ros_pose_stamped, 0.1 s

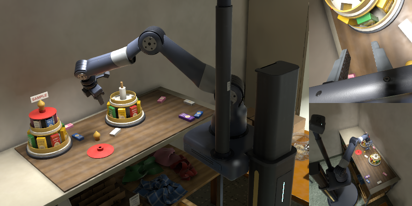R 594 324 171, 35 -39 -85, -94 -12 -33, 40. Base. Camera -922 1008 890, 76 -50 -42, -57 -82 -6
pose: {position: {x: 0.5943, y: 0.3242, z: 0.1709}, orientation: {x: 0.697, y: -0.665, z: 0.269, w: 0.020}}
gripper: {position: 0.0404}
base: {forward: 0.0000, left: 0.0000, turn_left: 0.000}

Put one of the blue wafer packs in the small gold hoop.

pose: {position: {x: 0.5871, y: 0.3545, z: 0.1505}, orientation: {x: 0.753, y: -0.550, z: 0.360, w: 0.011}}
base: {forward: -0.0001, left: 0.0000, turn_left: 0.000}
